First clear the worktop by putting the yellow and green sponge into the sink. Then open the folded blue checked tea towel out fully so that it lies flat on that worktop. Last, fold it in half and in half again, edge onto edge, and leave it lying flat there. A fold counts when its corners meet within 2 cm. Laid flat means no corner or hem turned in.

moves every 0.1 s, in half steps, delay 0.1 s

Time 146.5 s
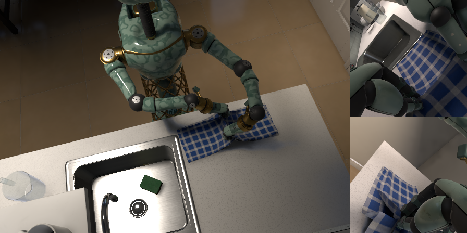C564 R519795388522597500597478489000t511532605i518541605m504543606e432755389 L524794362503600495596498526000t515467605i518456606m504462604e538757421

R503416505498494468500 L508414506492496500500
R505416505497494466500 L508416506494496500500
R505418505499494465500e481470491 L508416506493496498500
R508422506499494465500 L513418509493496498500
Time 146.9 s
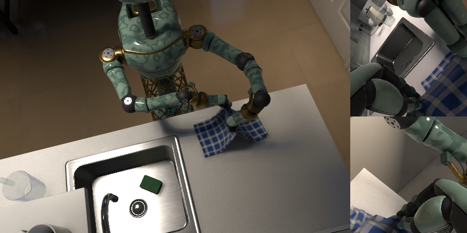C564 R521775388547588500588453494000t511532605i518541605m504543606e426752386 L526775363504599490595499530000t515467605i518456606m504462604e540749422

R515424510498494463500 L520422511493496498500
R522434513498494461500 L528430513491494498500
R528444513499492459500e516498506 L533440514491494496500
R533448514499492459500e528502511 L537446513491496496500
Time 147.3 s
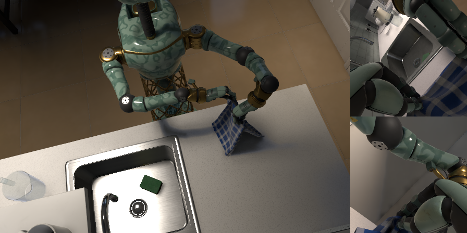C564 R528757390572569503569428499000t511532605i518541605m504543606e426749386 L534757364507598483594499534000t515467605i518456606m504462604e540738423

R535454514498494461500e536520517 L537450513491496498500
R537468513497496466500 L539462513493496498500
R537482515499496473500 L539478513495496497500
R535500514500498485500 L533500514
